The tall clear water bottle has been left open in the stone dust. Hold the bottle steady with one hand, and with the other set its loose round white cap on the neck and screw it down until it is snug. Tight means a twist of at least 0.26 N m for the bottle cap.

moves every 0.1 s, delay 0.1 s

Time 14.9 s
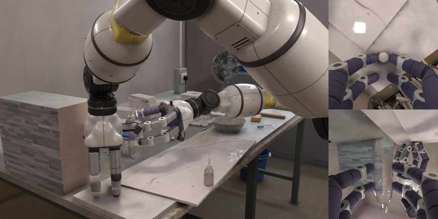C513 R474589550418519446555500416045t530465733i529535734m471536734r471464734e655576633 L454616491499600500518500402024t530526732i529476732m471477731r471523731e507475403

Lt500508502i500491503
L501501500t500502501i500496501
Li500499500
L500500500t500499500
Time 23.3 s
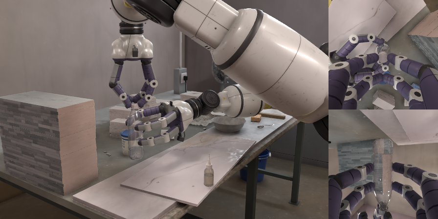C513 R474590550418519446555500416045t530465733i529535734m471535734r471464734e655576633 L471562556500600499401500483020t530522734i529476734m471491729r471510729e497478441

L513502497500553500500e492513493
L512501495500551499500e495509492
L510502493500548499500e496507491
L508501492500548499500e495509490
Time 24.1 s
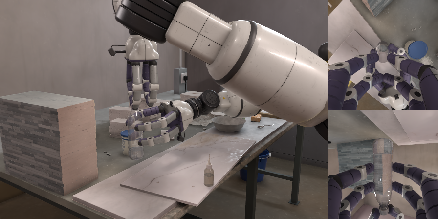C513 R474590550418519446555500416045t530465733i529535734m471535734r471464734e655576633 L479562550499600500484500599020t530522734i529476734m471491729r471510729e492487434

L498502487500551499500e493515489
L496502488499550499500e494514491
L494501489499550499500e494515493
L493502491499548500500e495513494
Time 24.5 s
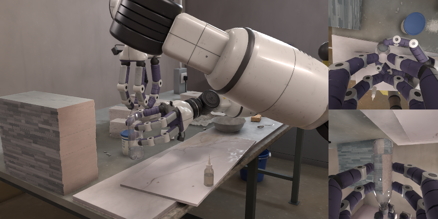C513 R474590550418519446555500416045t530465733i529535734m471535734r471464734e655576633 L479562545499600500553500585020t530522734i529476734m471491729r471510729e490493429

L491502492500549500500e495513495
L490501493499548499500e496510497
L489501495499549499500e496510499
L488502497499547500500
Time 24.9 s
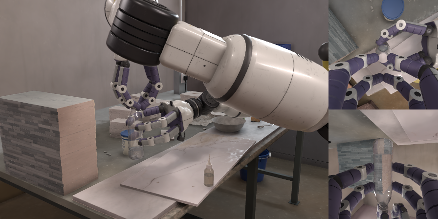C513 R474590550418519446555500416045t530465733i529535734m471535734r471464734e655576633 L475562542500600500595500530020t530522734i529476734m471491729r471510729e488498427

L489502499499543500500e502496501
L491501501499537500500e505488502
L492501502499532500500
L494501502500526501500
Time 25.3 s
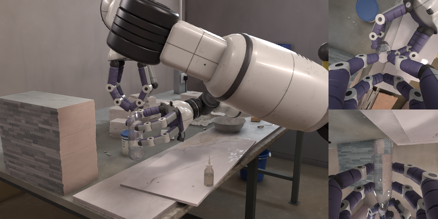C513 R474590550418519446555500416045t530465733i529535734m471535734r471464734e655576633 L471562542500600500596499472020t530522734i529476734m471491729r471510729e488498427

L495502502500521501500
L496501502500518501500
L496501502499516500500e501496503
L497501501499513500500e503492503
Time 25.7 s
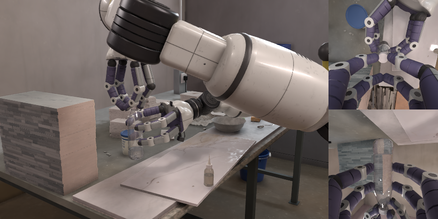C513 R474590550418519447554500416045t530465733i529535734m471536734r471464733e655576633 L469562543500600500583500445020t531522734i529476734m471491729r471510729e488498428

L498501501500508501500
L500501500500504501500
R500500500500500500500 L500500500500500500500
hold
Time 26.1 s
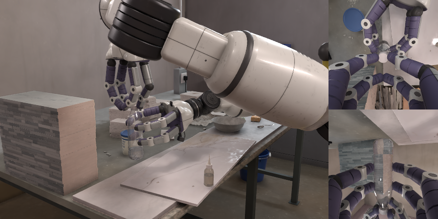C513 R474590550417519447554500416045t530466733i529536734m471536734r471465733e655575634 L468562543500600500578500438020t532522734i529476734m471491729r471510729e489496428

Li501542480
Li501542480
L500500500500501500500i502542480
Rt500510497i500482495m500481494r500516496 Lt497473488i502539482m500524488r500476488
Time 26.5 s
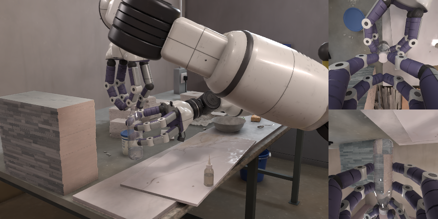C513 R474590550417520448553500415045t530466733i529536734m471536734r471465733e655573634 L468562543500600500579500439020t532522734i529476734m471491729r471510729e489496429

Rt500503499i500494498m500494498r500506499 Lt497476490i502535485m500519491r500481491
Rt500499500i500501500m500501500r500499500 Lt498478491i502531487m500516493r500484493
Rt500497500i500503500m500503500r500497500 Lt498480492i502529489m500514494r500486494
Rt500495500i500504499m500504499r500495500 L500500500500502500500t498481493i502527490m500512495r500488495
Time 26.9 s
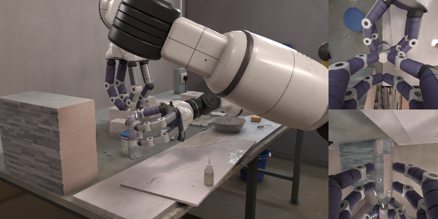C513 R474590550417520448553500415048t530465733i529539735m471539735r471463733e655573634 L468562543500600500579500439021t531522734i529476734m471490729r471510729e489496428

Rt500481501i500517499m500516499r500482500 Lt498482493i503526490m500511495r500489495
Rt500478501i500520500m500521500r500477501 Li503525490m500510496r500490496
Rt500484501i500515500m500515500r500484501 Lt500485494i503521492m500506497r500494497
Rm500506500 Li503521492
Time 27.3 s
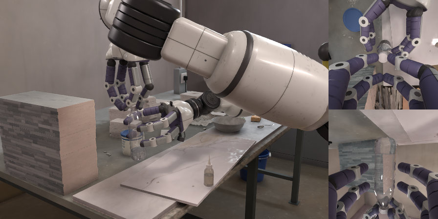C513 R474590550417519447554500416085t530445734i529555734m471556734r471445734e655574634 L468562543500600500578500438021t529522735i529476734m471490730r471510730e489496428

Ri500501500 Li502521492
R501500501 Li502522492m500507497
R505499503 Li502522492r500493497
R511497507 Li502522491
